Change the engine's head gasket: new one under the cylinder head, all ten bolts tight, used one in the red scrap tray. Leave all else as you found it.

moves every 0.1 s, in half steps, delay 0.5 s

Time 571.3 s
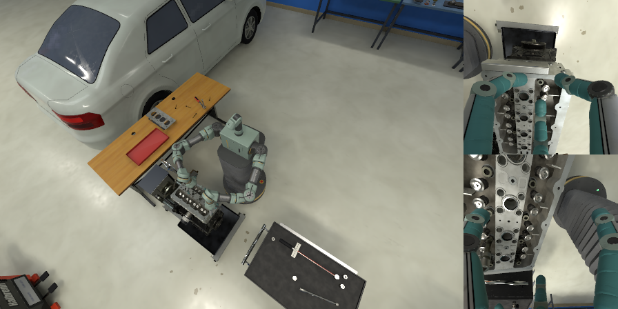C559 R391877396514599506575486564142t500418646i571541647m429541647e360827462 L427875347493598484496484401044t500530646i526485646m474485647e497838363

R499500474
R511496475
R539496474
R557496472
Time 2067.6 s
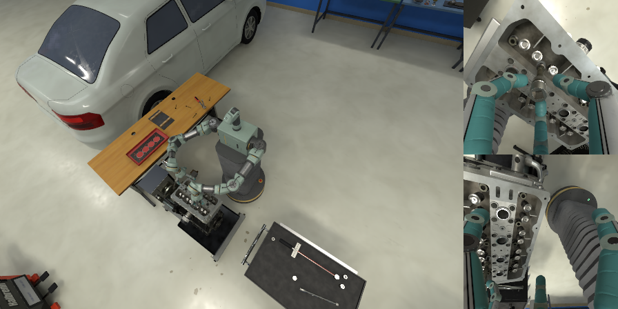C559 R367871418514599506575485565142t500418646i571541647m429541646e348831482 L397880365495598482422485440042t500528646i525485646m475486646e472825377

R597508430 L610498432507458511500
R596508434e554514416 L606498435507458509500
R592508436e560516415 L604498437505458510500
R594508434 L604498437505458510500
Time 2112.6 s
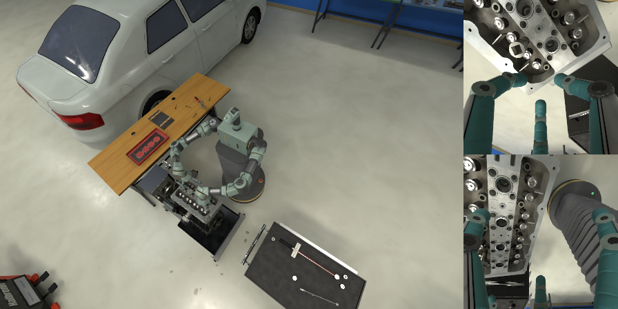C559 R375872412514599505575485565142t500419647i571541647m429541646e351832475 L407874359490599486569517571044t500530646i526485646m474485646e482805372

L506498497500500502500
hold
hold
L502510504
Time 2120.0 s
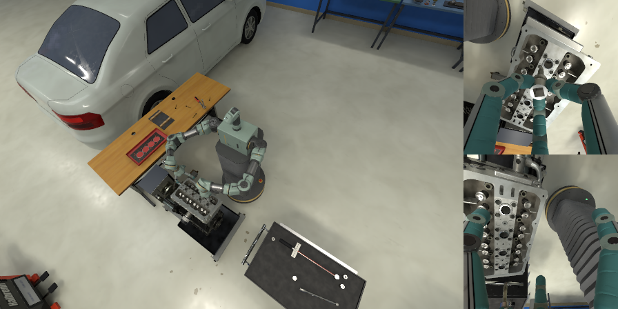C559 R366864418514599506575485565142t500419647i571541647m429541646e348825482 L419862371496600497532498405016t500516645i518492646m490492644e492807367

hold
hold
R506496501
R506496499
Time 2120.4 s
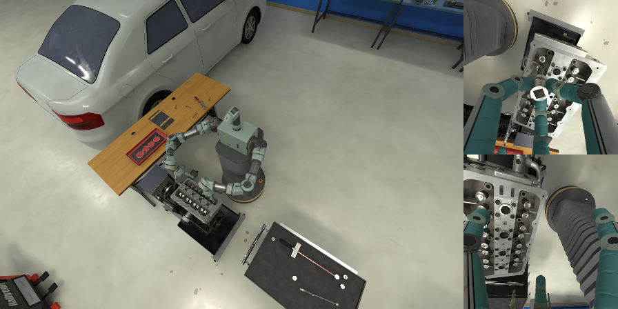C559 R366864418514599506575485565142t500419647i571541647m429541646e348825482 L426859373500600500522500402016t500515645i516490645m488494644e496804366

Lt501478487m527512481
hold
Lt501479488m527511482
hold
hold
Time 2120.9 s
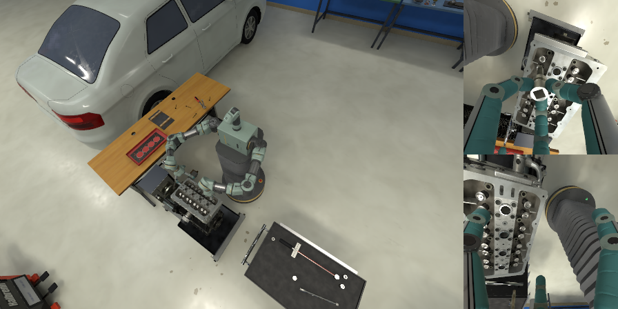C559 R366864418514599506575485565142t500419647i571541647m429541646e348825482 L426859373500600500522500402016t500515645i515490645m487494645e496804366

R504458502t500508500i492496500m508496500e500460496 L481460508500516500500
R504420502t500512500i489494500m511494500 L459422514500532498500
R502384502t500511499m510494499e505390491 L440390522500544498500
R502382504t500508499i492495499m509494499e511388493 L438384525500546498500
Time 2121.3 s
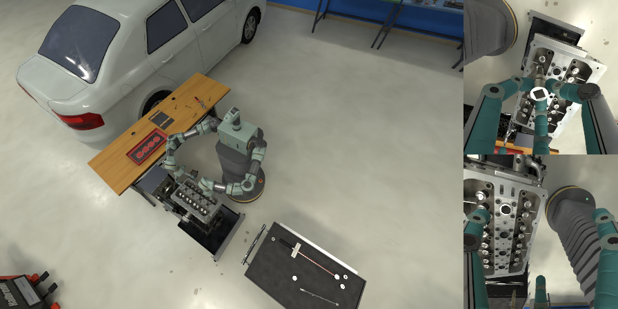C559 R367864418514599506575485565142t500419647i571541647m429541646e348825482 L426859373500600500522500402016t500515645i515490645m487493645e496804366

R502380504t500505500i491495499m510494500 L438386525502548498500
R502388502t500505500i491495499m511494500e521398494 L444392520502544498500t501479488i469519475m526510482
R504420500t500505500i490494500m512494500e518430496 L461424514500532498500
R504458500t500507500i489494500m511494500
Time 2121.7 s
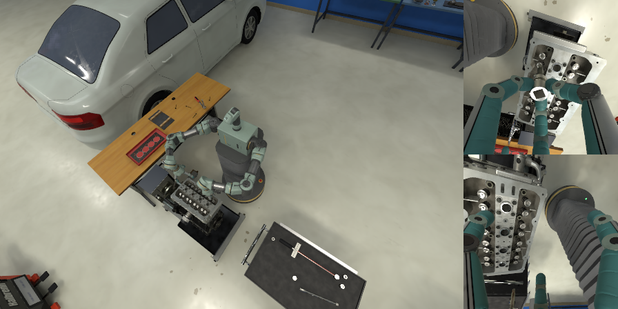C559 R367856418514599506575485565127t500428647i562536647m438536647e348814482 L421852374501600501511501401016t500515645i515490645m487493645e490798370

Rt500508500i489494500m511494500 L500490502
Rt500509500i489494500m511494500 L504496500500500502500
Rt500509500i489494500m510494500
Rt500509500i490494500m510494500 L504496502
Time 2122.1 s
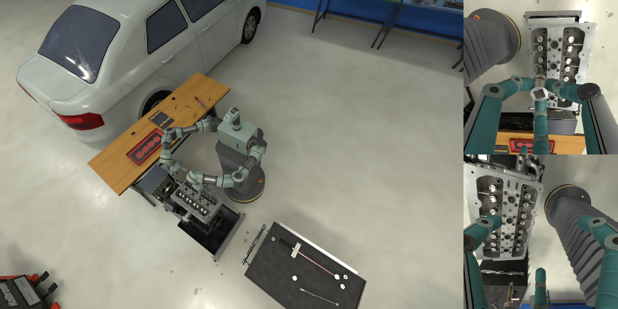C559 R367838418514599506575485565108t500435647i553531646m448530646e349800482 L411835378502600501486502401016t500515645i516490645m488493645e480791377

Rt500508500i490494500m510494500
R502498502500502500500t500512500i490494500m510494500
R504502500500506502500t500512500i491494500m504498500
R506510495500512502500t500512500i496498500m504498500
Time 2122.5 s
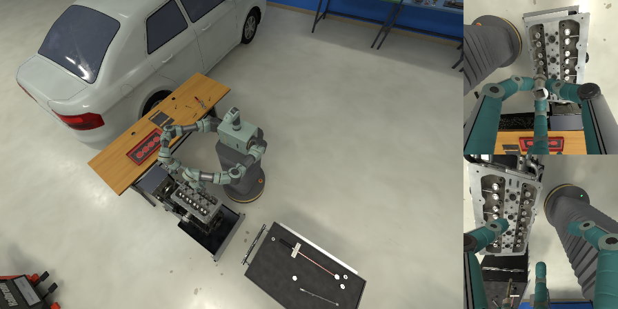C559 R367833418514599506575485565082t500444647i541524646m461523646e351795482 L409831379503600501479501402016t500515645i516491645m488493645e476788380

R507518493500520502500t500512500i496498500m503498500 Lt501479488m526510483
R509526489498530502500t500503499i495498499m505497499e495530492 Lt501479488
R509532487498538502500t500512495i481489492m518489492e495534490 Lt501480488
R510538485496546502500t500503500i499499500m501499500e493542491 Lt501480488
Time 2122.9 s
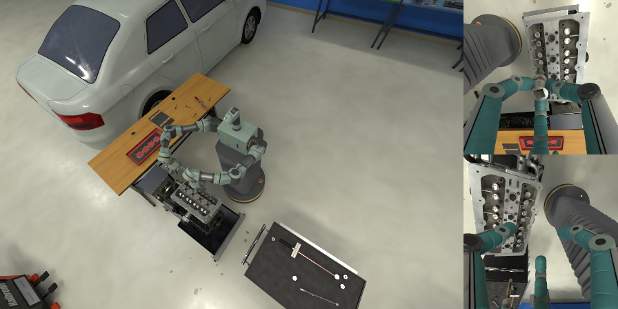C559 R367834418514599506575485564056t500456647i529517647m473516646e351795482 L409831379502600501480501402016t500515645i516491645m488493645e476788380

R512544481496552500500t500512497i490494495m510494495e493544493 Lt501480488
R514548478494560501500t500497503i509505504m491505504e493550493 Lt501479488i468519474
R515554474494566499500t500498502e493556495 Lt501479488
R517556472492572497500e494560497 Lt501480488
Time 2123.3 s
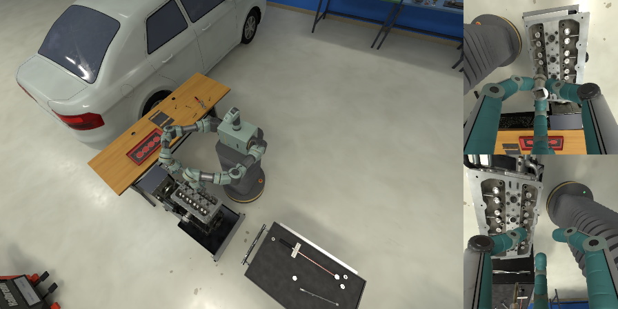C559 R367837416514599504583486554037t500470646i521512646m479513646e350798482 L409831379502600501480501402016t500515645i516491645m488493645e477788380

R517558468489576495500e494560501 Lt501480488m526509483
R519558468487580491500e494564503 Lt501480488
R521558466485584488500e496570504 Lt501480488e492504503
R523554465482588484500e497576508 Lt501480488i468518474
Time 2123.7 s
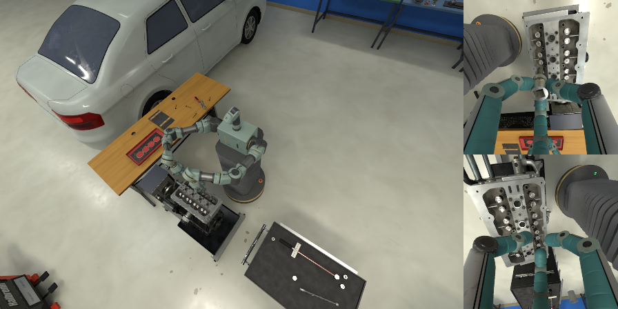C559 R369845413513599497596488525024t500476645i516509644m484509644e349806482 L409831379502600501480501402016t500515645i516491645m488493645e477788380

R522550463480590478500e499576510 Lt501480488
R522546463477590474500e500578516 Lt501480489
R522540463475588468500e502576518 Lt501480489
R525532465472586465500e502576524 L504498502t501480488
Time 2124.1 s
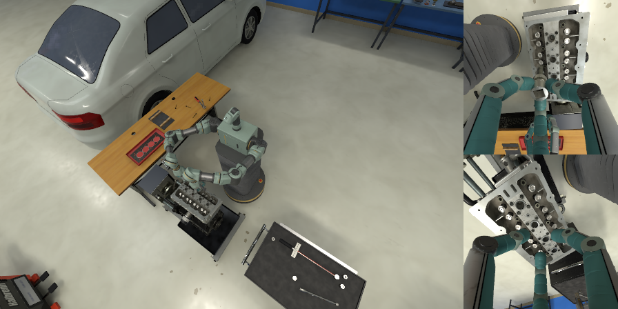C559 R371856407513598485597484481035t500474647i522513647m478513647e347816482 L409831379502600501480501402016t500515645i516491645m488492645e476788380

R525524467472584459500e504570524 Lt502480488
R523516471469580455500e507566525 Lt502480489
R522508476469576451500e509566527 Lt502480489
R522500480469570449500 Lt502480489
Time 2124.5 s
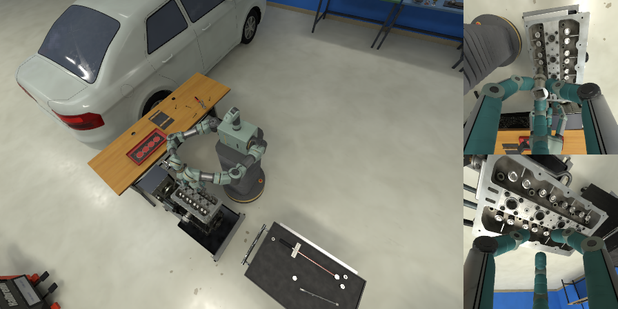C559 R374865400512593466571468437035t500474647i522513647m478513647e347829485 L409831379502600501480501402016t500515645i516491645m488492645e477788380

R522492482468564447500 Lt502480489m525510484
R521488486470556445500 Lt502480489
R519484490470550445500 Lt502480489m525509484
R518480496472544447500 Lt502480489
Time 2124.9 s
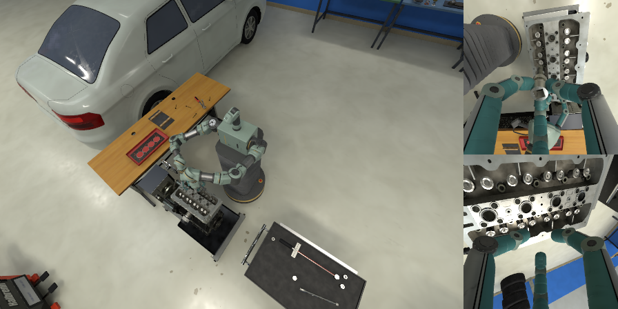C559 R378869394512584448530447421035t500474647i522513647m478513647e347838488 L409831379502600501480501402016t500515645i516491645m488492645e477788380

R518476500473538451500e511540529 Lt502481489
R518474502475532454500e509532527 Lt502481489m524509485
R517476504478526458500e509528525 Lt502481489
R515476505480520462500e510528521 Lt502481489
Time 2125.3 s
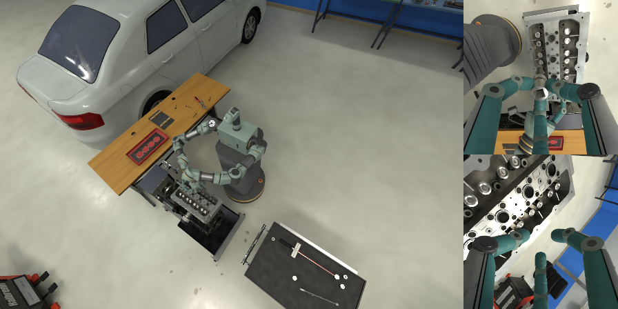C559 R381869390511569429480431430035t500474647i522513647m478513647e349848494 L409831379502600501480501402016t500515645i516491645m488492645e477788380

R513480507485516467500e510524517 Lt502481489
R511480507487512473500e507518513 Lt502481489
R511484507490510479500e507514509 Lt502481489
R508488503493506487500e505510506 Lt502481489
